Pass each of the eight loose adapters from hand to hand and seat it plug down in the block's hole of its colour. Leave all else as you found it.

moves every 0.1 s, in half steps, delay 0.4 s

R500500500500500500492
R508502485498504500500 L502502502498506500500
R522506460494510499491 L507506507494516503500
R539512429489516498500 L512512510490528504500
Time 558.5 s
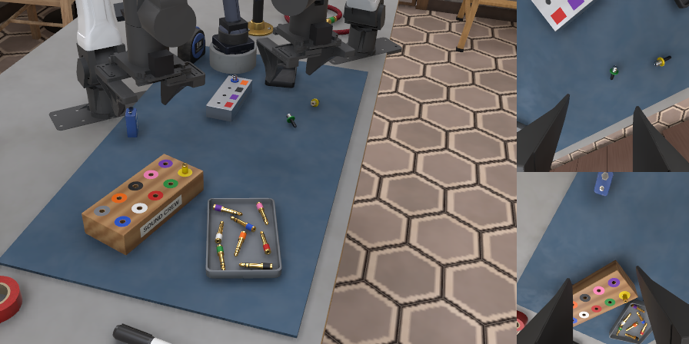C537 R458619449500600500587500550075 L519619480500600500587500550075

R551516404488522498492 L515516516487540504500
R564522382483528497500 L517518517483546505500
R572528369483532497492 L520520521480550503500
R577530362481532495500 L520520521478552502500
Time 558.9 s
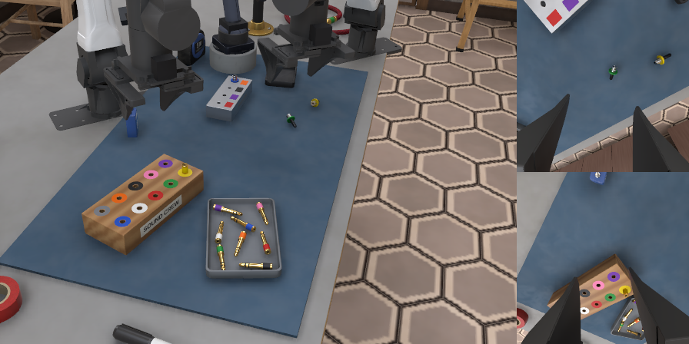C537 R460620444500600498589501546059 L520620481500600498590501544075

R576530360481532495492 L520520523478554500500
R574532360481532493500 L520520523477554498500
R571536363483532493492 L522520521477552498500
R564542374485528492500 L519518519477548496500
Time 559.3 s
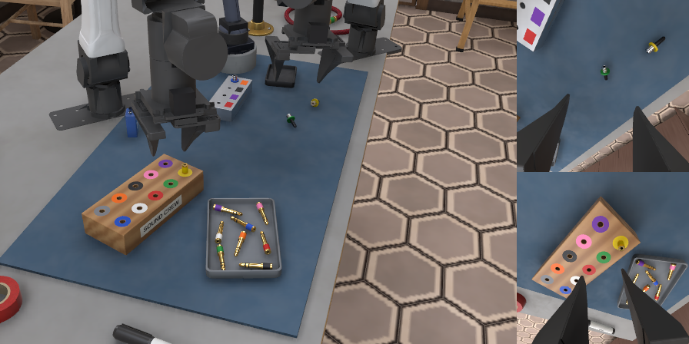C537 R473624422501599488596502529043 L523624484495599488599507515075

R557546389485526492500 L517516519479544495500
R541546418489518494500 L515514516485534494500
R524536451493510495500 L510510511489522496500
R511524478498504498500 L505504503494512499500
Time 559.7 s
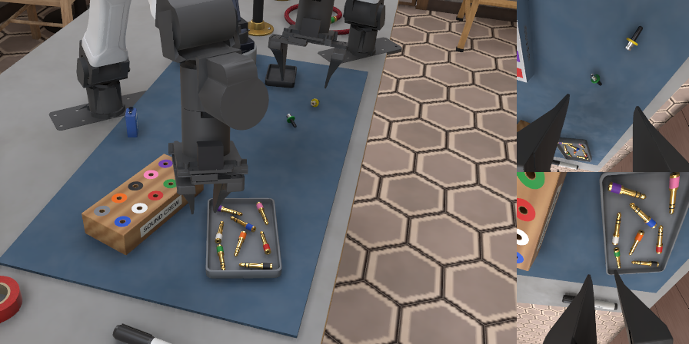C537 R487630396502597476600500509027 L527627488489596476598506480075

hold
L500500500
hold
hold
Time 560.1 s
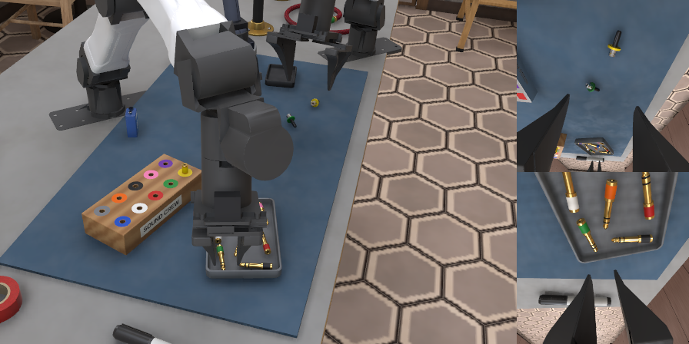C537 R494637383503595470600497499027 L529630491487594469592500461075

R501508496
R501518494500502502500
R499526494
R499528496502502502500
R502522500
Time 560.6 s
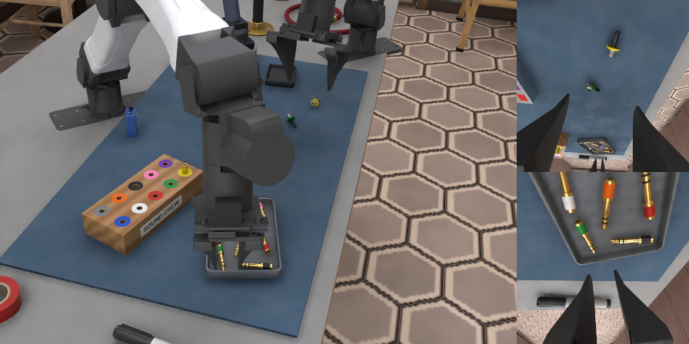C537 R494638383503595470600497499027 L529630491486594469592500460075

R501514504
R501506508
R502502514
R504500522
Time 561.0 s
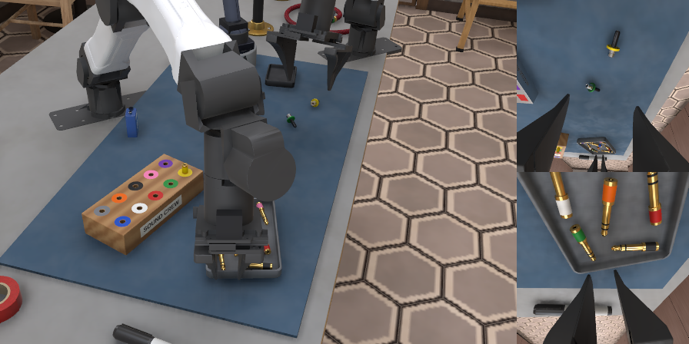C537 R494642382502596471600498498027 L529630491486594469592500460075

R505502530
R508502537504500501500
R509502541
R510502547
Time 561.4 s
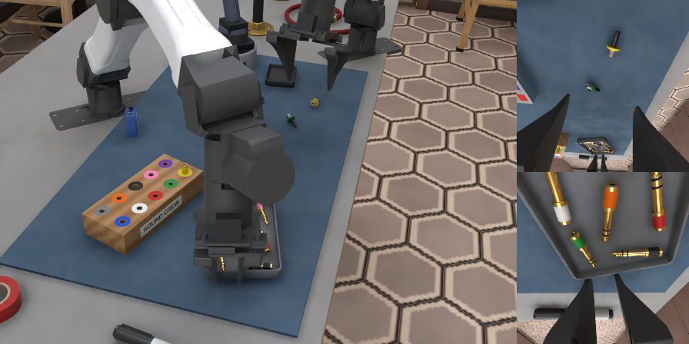C537 R494643383502595469600498498027 L529630491486594469592500460075

R510502549
R510502551
R513502553
R513502557
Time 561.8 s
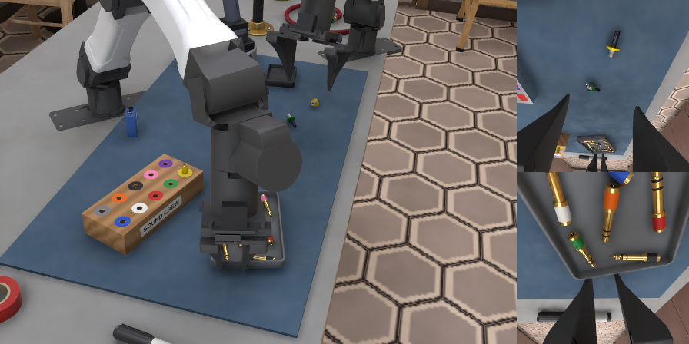C537 R496643388501595469600498498027 L529630491486594469592500460075

R514502559
R514500559
R514500561504500501500
R514500561
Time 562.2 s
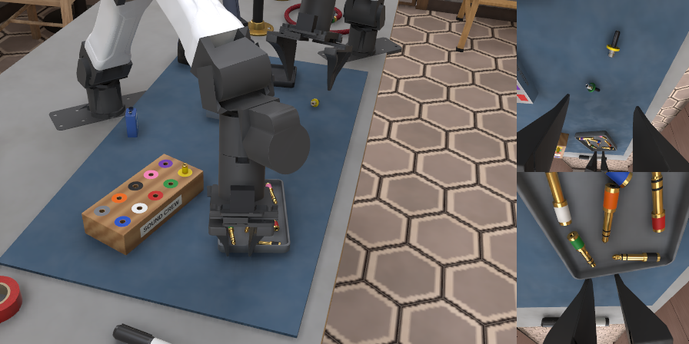C537 R498643396501595469600498498027 L529630491486594469592500460075

R514500559
R513500557
R513500557
R515500554
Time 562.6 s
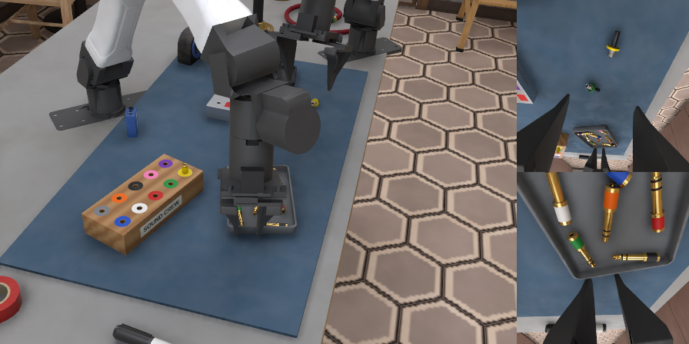C537 R501643406500595470600499498027 L529630491486594469592500460075

R515502552
R514500550
R512500551
R510500549
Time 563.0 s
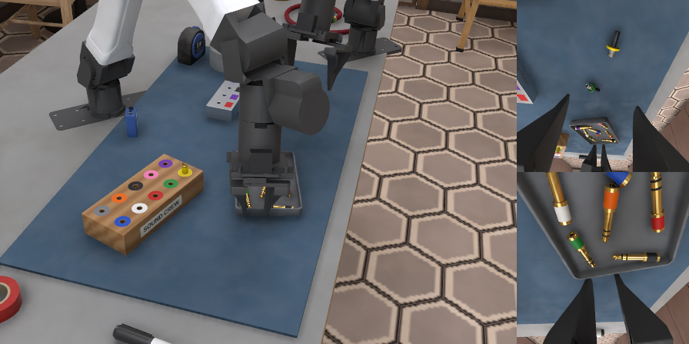C537 R503643415500595470600499498027 L529630491486594469592500460075

R509500545
R508500539
R508498535
R506500534502500502500
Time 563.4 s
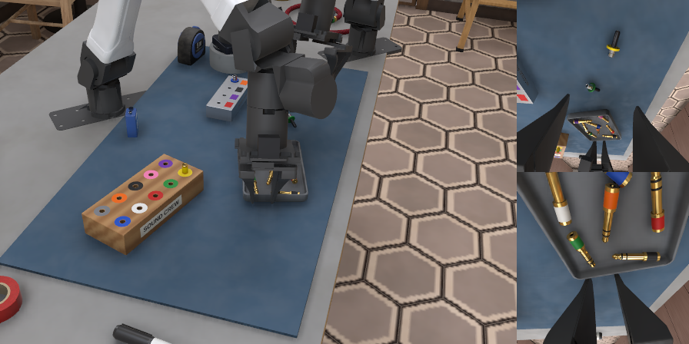C537 R505643424500595470600499498027 L529630491486594469592500460075

R505500530
R504500524
R503500520
R502500514
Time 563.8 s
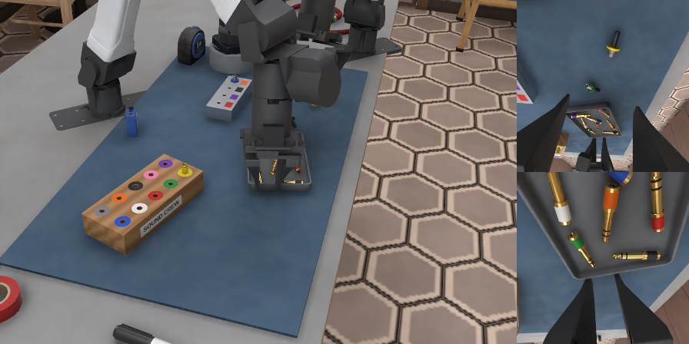C537 R507643430500595470600499498027 L529630491486594469592500460075

hold
hold
hold
hold
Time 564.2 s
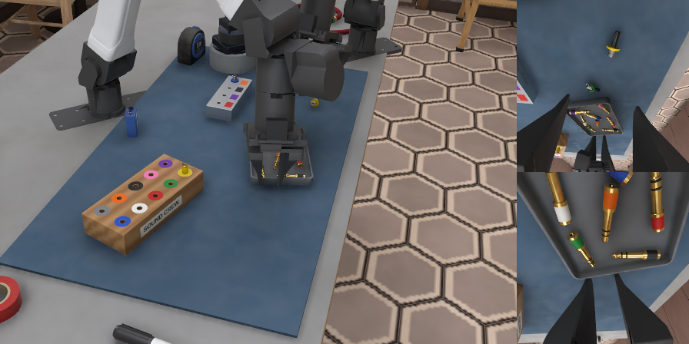C537 R508643433500595470600500498027 L529630491486594469592500460075

R501480506 L497500482500492500488
R497458507508496497500 L494500463502482500477
R477432510526480484500 L488500441502472500500
R454414518547458466500 L488502425502464498488
R429402522556440444500 L488506413502458498500
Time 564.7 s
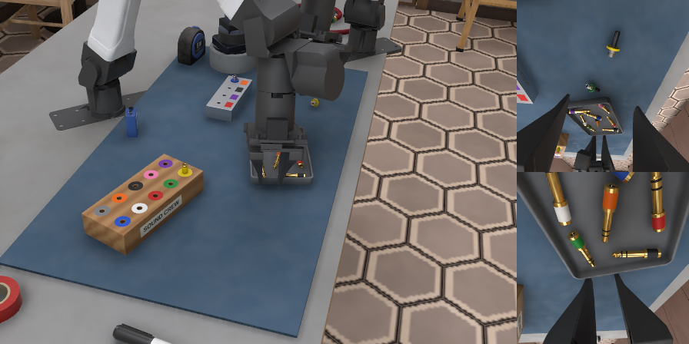C537 R508643433500595470600500498027 L529630491486594469592500460075

R415398524552432424500 L487510409502454500489
R414402520537440417500 L487516407502454500500
R426414516523454419500 L487520409502454500488
R447438513512472437500 L489528421500458500500
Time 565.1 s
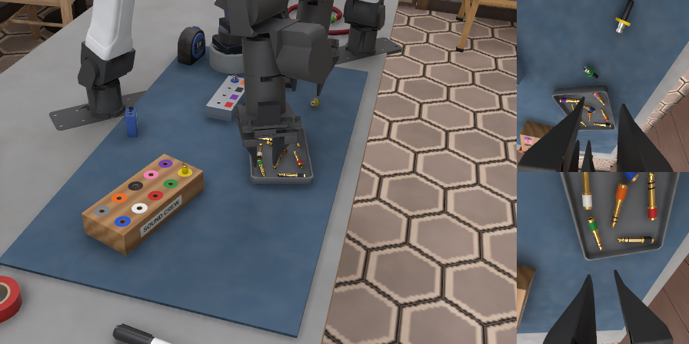C537 R504633435511598485599490509027 L527630481491594468597500475040

R467462508505484459500 L494532436500464500500
R483480505 L497532460500476498500
R492490501501498492500 L499524480500488498500
L501514494
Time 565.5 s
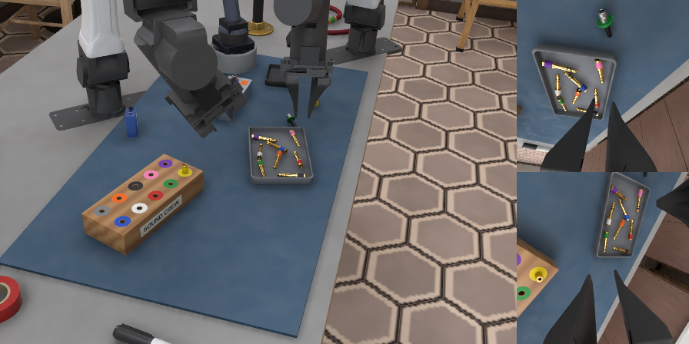C537 R489615439554581524573441535027 L524632464501595468600500504017

L501506496500498500500
hold
L500502500
L500502500
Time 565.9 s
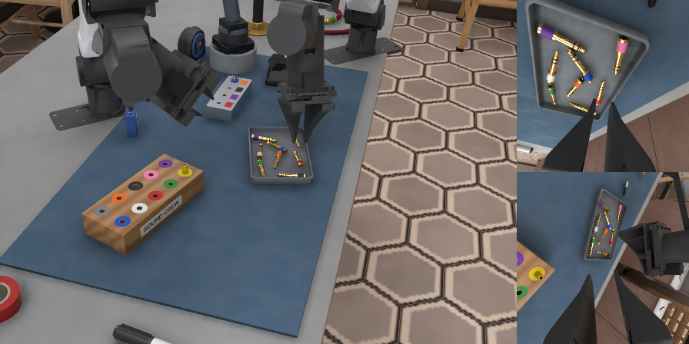C537 R484610440566569530558428538027 L523637455507595468598500521017

L502504500
L500512498500498502500
L498520498
L498526498
L500524498
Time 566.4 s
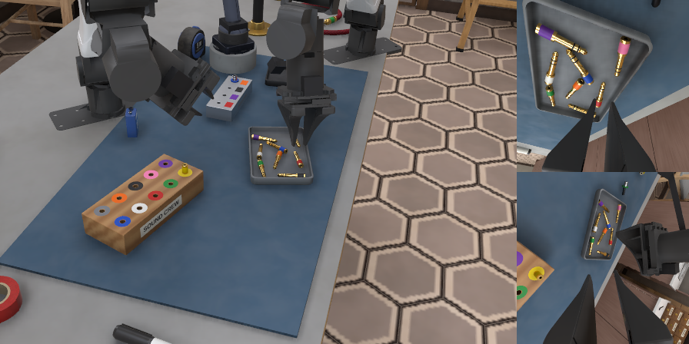C537 R484610440566569530558428538027 L523638455508595468598500522017

L500518498
L498512500
hold
hold
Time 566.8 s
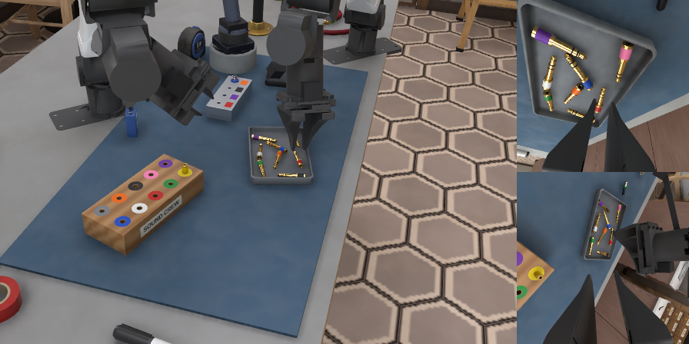C537 R484610440566569530558428538027 L523640455507595469597500522017

hold
L500502498500498500483
hold
hold
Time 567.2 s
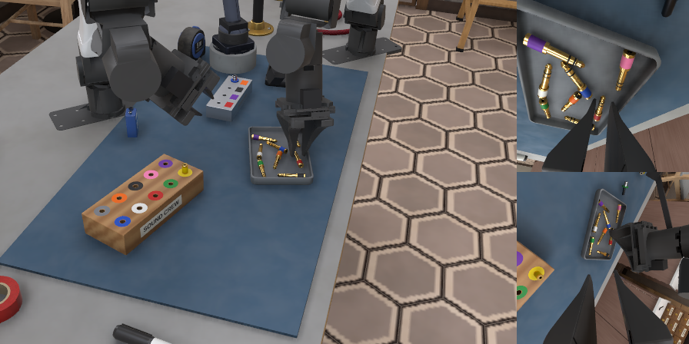C537 R484610440566569530558428538027 L523643455507595468597500522017

hold
L500502500
hold
hold
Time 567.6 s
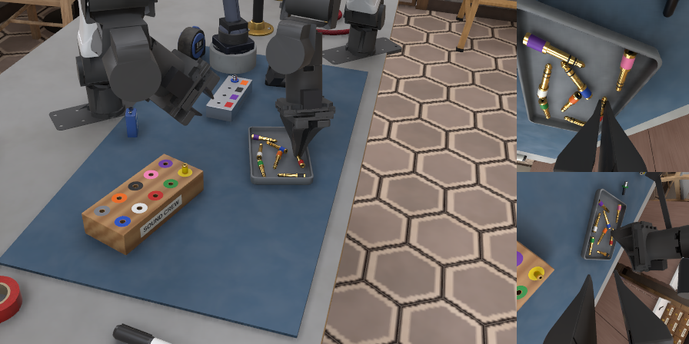C537 R484610440566569530558428538027 L523643455507595469597500523005

L500484500
R500498498 L496464499498506502500
R501496494 L482450491488532512500
R505496491 L465448482475562520500
R509498490 L443448471461588525500
R511502494 L429450465450598527500
R512506498 L426452459439600524500
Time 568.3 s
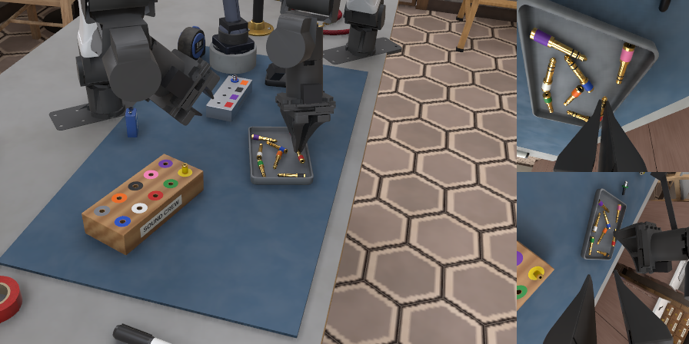C537 R484610439566569530558428538027 L523640455505594468598501520005

R512508500 L425452462431594524500
R511508502 L433458464430580520500
R509508505 L443464471434566517500
R507506503 L458474479451546510500
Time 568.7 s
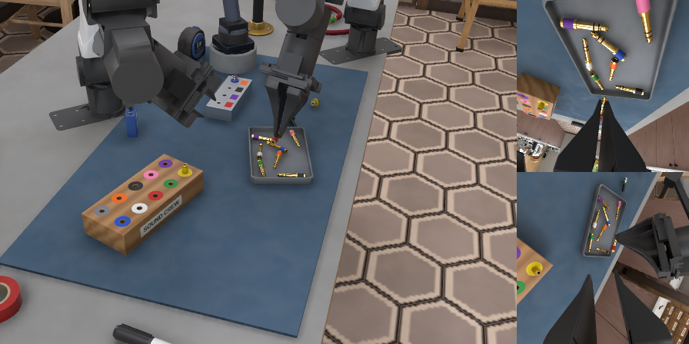C537 R485610438566569530558428538027 L512631449468582452592515463005

L473482486467528508500
L487488492483514505500
hold
hold
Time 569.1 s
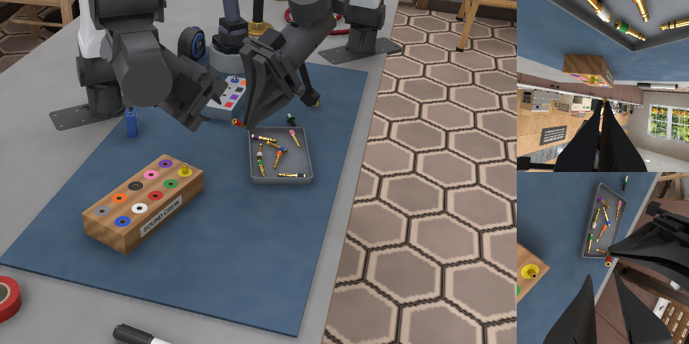C537 R487612438566569530558428538027 L500624443434554448561499421005

hold
R509502507502498500500
R516506512504498499500
R518510513
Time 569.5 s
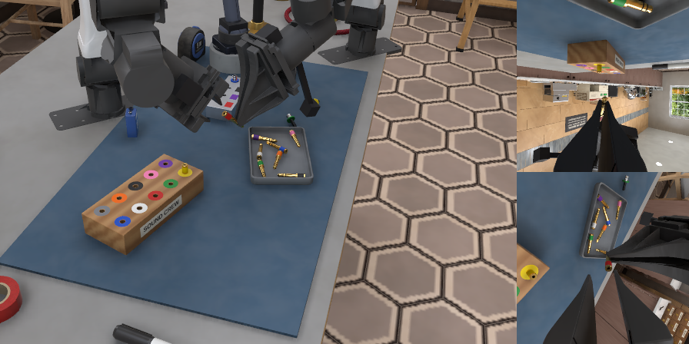C537 R487612438566569530558428538027 L497622442428546449554492416005

R518514509502500498491
R517516507
R515514508
R511508504
hold
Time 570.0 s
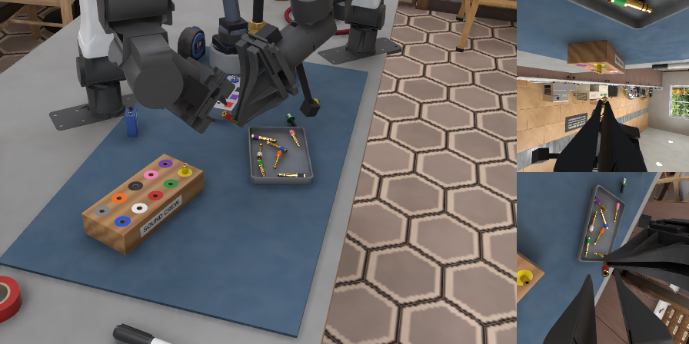C537 R489613440566568531558427537027 L497622442428546449554492416005

R502500502
R500500502500500500483
hold
hold
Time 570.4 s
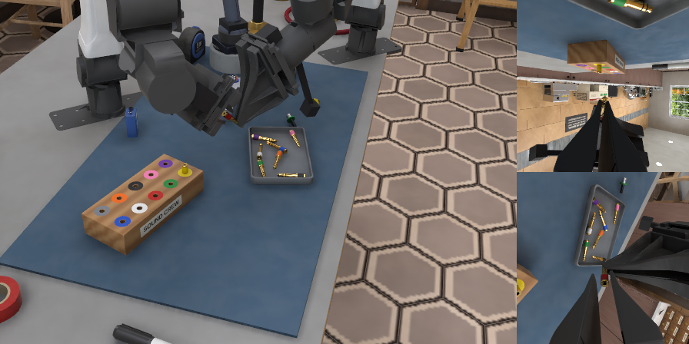C537 R492616441566568532557427537018 L497622442428546449554492416005

hold
hold
hold
L500500500500500500516
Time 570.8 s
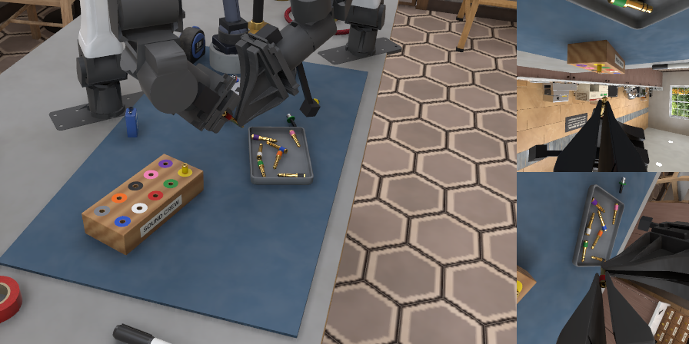C537 R492615441566568532557427537008 L497622442428546449554492416005

hold
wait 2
R490496491497498505500 L505502505504496497500
R474488480493496509500 L513504518511490494500
R451488463484490523500 L523514531531474489500
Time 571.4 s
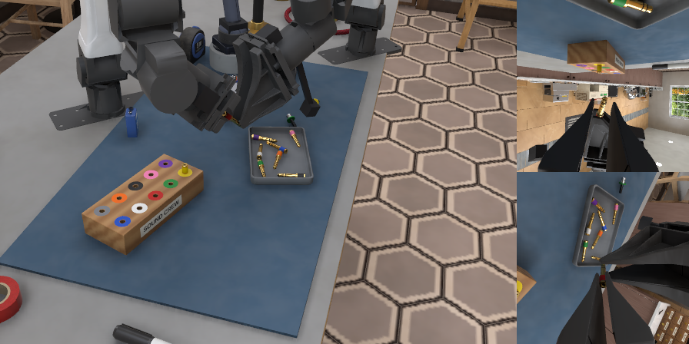C537 R492615441566568532557427537008 L497622442428546449554492416021

R430496445470484539500 L528528544556452481500
R418510430462476555500 L531542552573430474494
R412524419458472566500 L534548557576414467500
R416538421462470565500 L531550556567408465500
R430548430466472562500 L528548548555412465500
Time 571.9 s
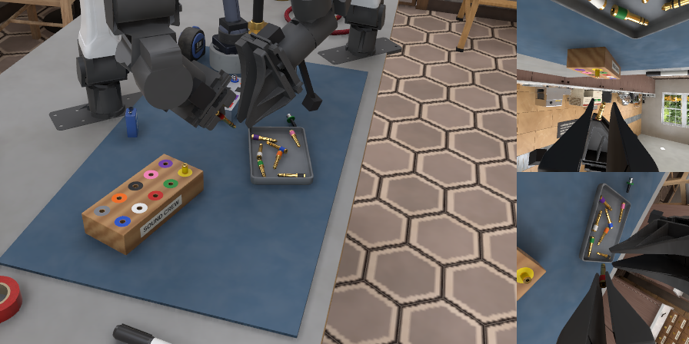C537 R488614438561573530561433542008 L499623445433553448560496420021

R452548453475478547500 L522542535538432471500
R475536472486486529500 L511530520521458482500
R490524487494492513500 L506518509509480492500
L502508502502492498500
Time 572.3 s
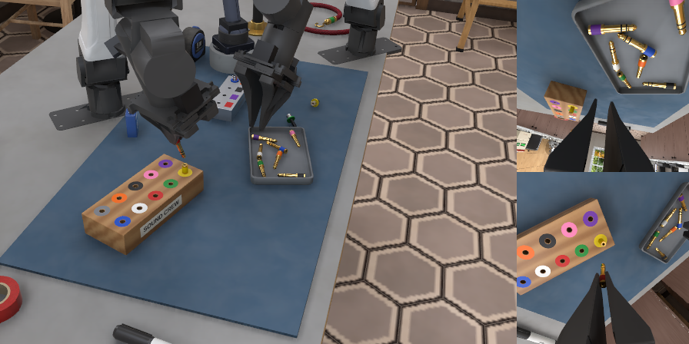C537 R473618424524596515570472566008 L505631455472585456592510462015

L500504502
hold
hold
R500506500 L498514502502500500500
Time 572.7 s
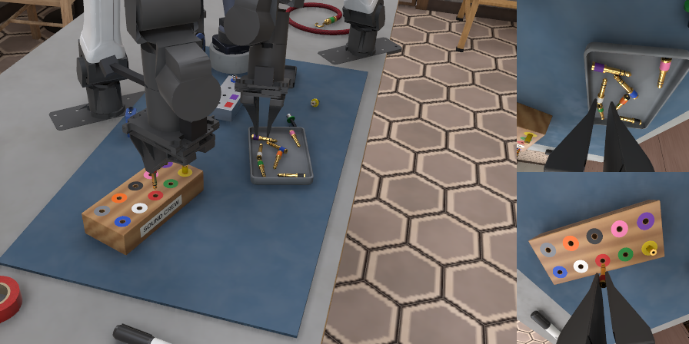C537 R466625417501600505566495575008 L508637459497594467600501494015

R500512500 L498526502
R500516500 L498530502
R502516500 L498526500
R502516500 L498520500500500502500
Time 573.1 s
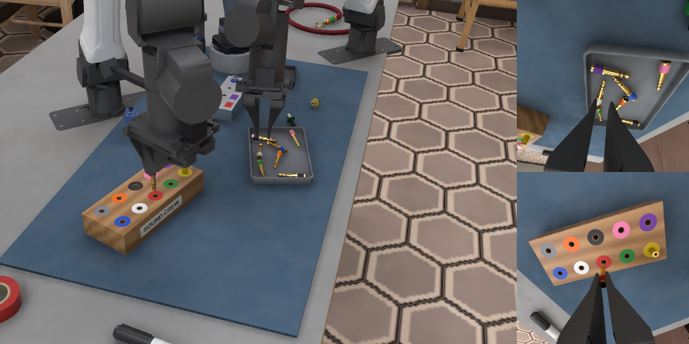C537 R466625417501600504566496575008 L508637459498594467600501496015

R500516500 L498514500
R500512500 L498508500
hold
hold
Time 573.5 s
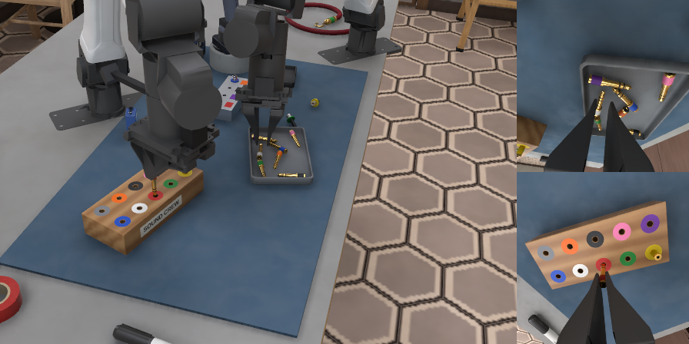C537 R466628417501600504566496575008 L508642460498594467600501495015

L498504500500500500485
hold
hold
hold
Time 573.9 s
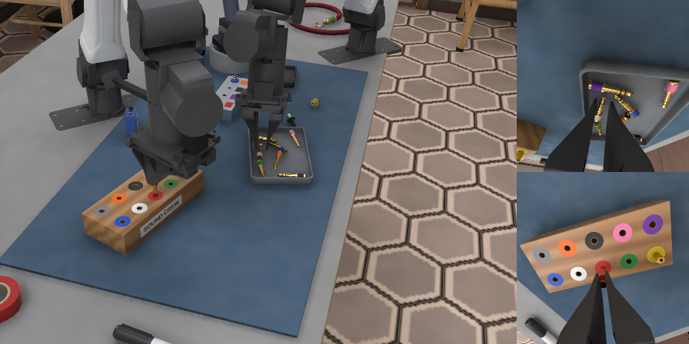C537 R467630417501600504565496576008 L508643460497595467600501495015

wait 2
R498514500 L498484500
R498526500 L498466498498502502500
R500530502 L493456493491518510500
R498524502500500500511 L487456484483538517500
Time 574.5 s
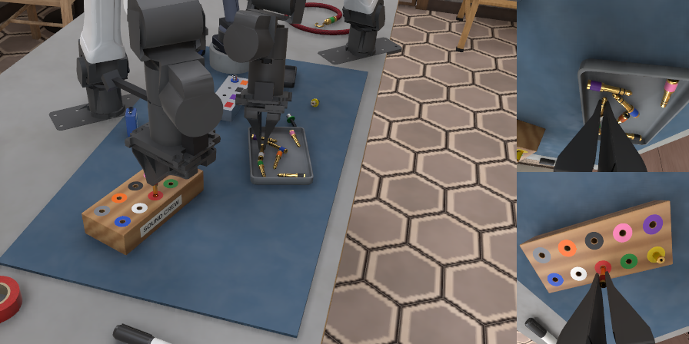C537 R466630417501600504565496576008 L508643460498594467600501495005

R498514502 L481458471471556523500
L479460461464562526500
L478460455458564525500
R500496500 L478460455453562524500
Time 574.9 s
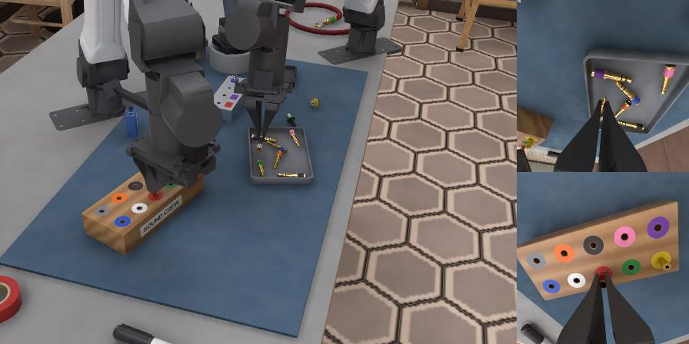C537 R466634417501600504565496576010 L507638459492593465599504489005

R500476500 L476462453447558523500
R505456503501502496500 L474462456445554521500
R522434521512512476500 L475466460446548519500
R543422542525522453506 L478470467452540516500
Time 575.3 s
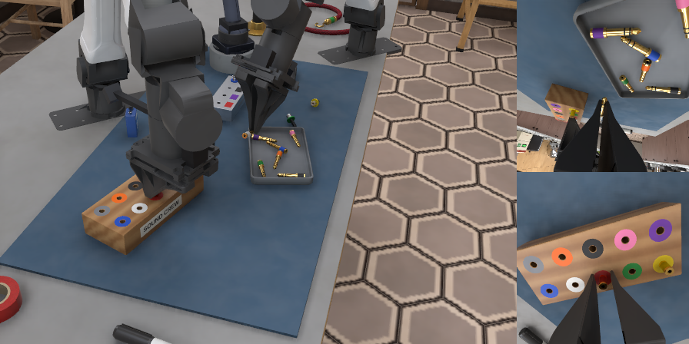C537 R466635417501600504565496576019 L504631452461580454585512449005

R563420565538532435500 L486478476465528512500
R575424577545534426500 L491484485477516508500
R577438576545534430500 L495490493487508504500
R572452569541528439500
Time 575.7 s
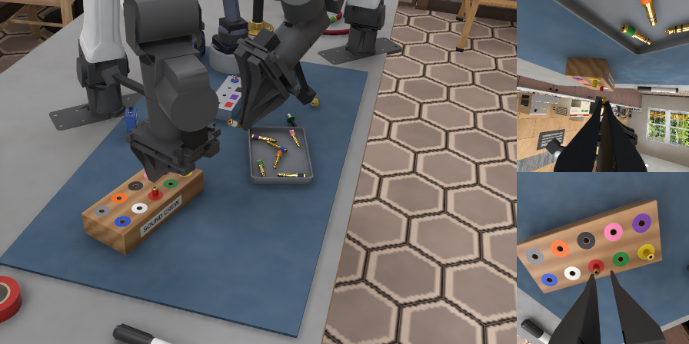C537 R467628419506600507567491574019 L499625445438559448565502424005

R553474550528518461500
R535490531515508479500
R519500515
hold
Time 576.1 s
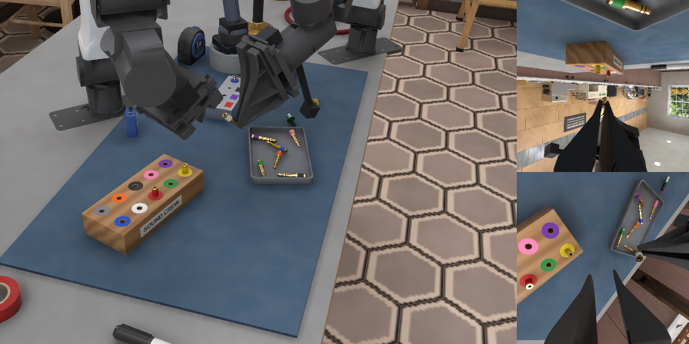C537 R482614433555579527564439547025 L497622442428546448555491417005

hold
hold
R511510504
R520518509502500498496
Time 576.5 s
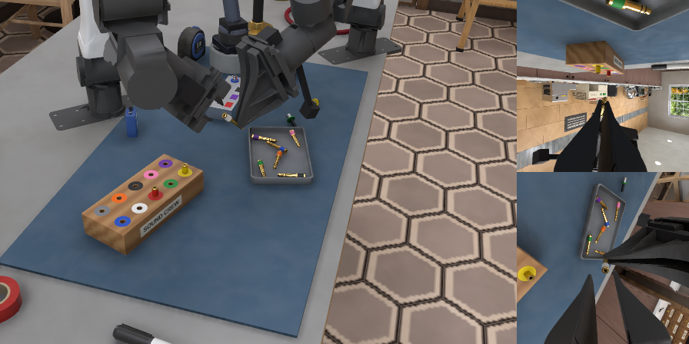C537 R488612439566568531558427538025 L497622442428546448555491417005

R522522511
R520518509
hold
R506504501
hold
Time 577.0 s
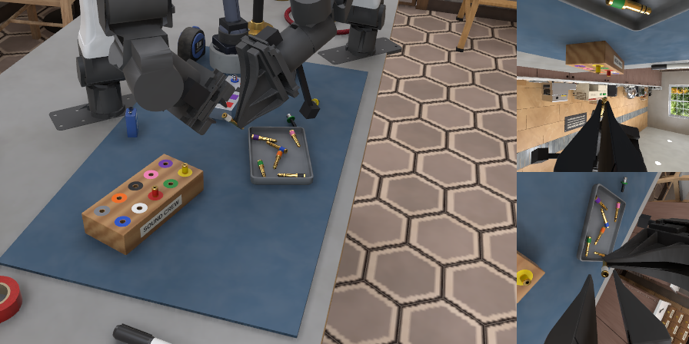C537 R490614440566568531557427537023 L497622442428546448555491417005

R500500502500500500479
R500500502
hold
hold
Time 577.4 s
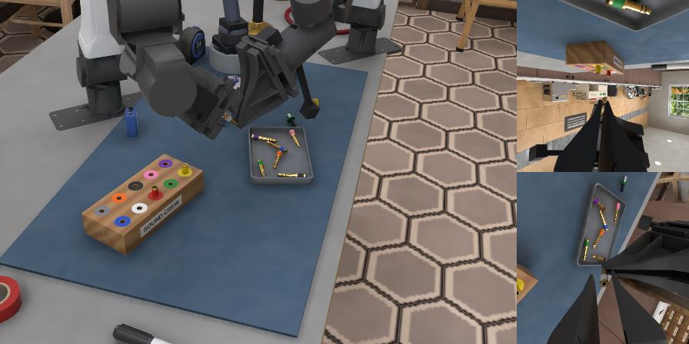C537 R492616441566568532557427537021 L497622442428546448555491417005

hold
hold
L500496498498500500516
hold
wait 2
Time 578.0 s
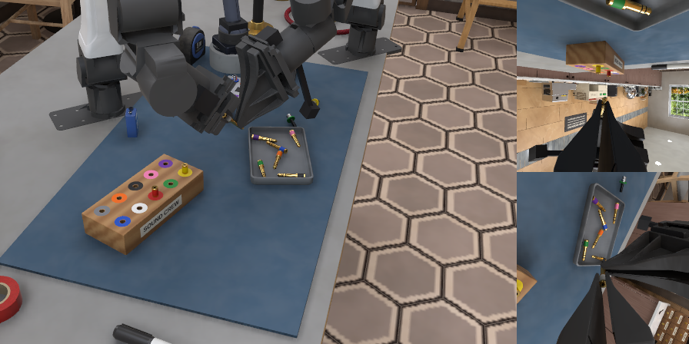C537 R492616441567567532557426537008 L497622442428546448555492417005

R490496489501502506500 L505496503500500500500
R471488474502508514500 L514496512502498500500
R449486452508524533500 L528502524520488497500
R427494427512546559500 L540510536547470490500
R412508407513566579500 L548516547568452485494
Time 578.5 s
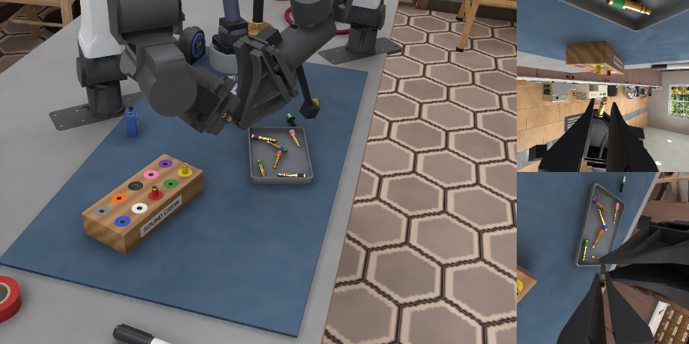C537 R492616441567567532557426537008 L497622442428546448555491417021

R404522396508578588500 L553518552578438483500
R408536398502582585500 L556522556578428479500
R418546410496578576500 L554528558575424477500
R439546435493560556500 L554532556569420474500
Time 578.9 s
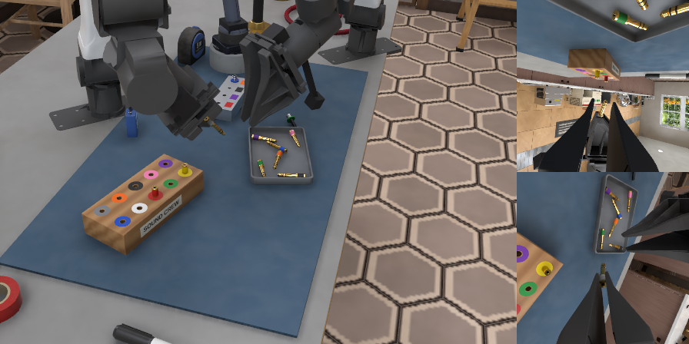C537 R484614432556579526575439524008 L502623445433555449561501421021

R464538463493536534500 L552536554562416470500
R485524484496518515500 L548538547553418467500
R495514495 L541540538543424469500
L529534528530442475500
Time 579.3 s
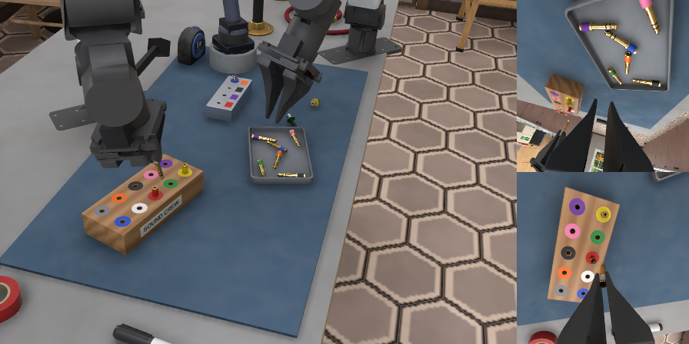C537 R468620414515598509597487477008 L512627455463584461589522461015

L515526516518468485500
L507516505507486493500
hold
hold
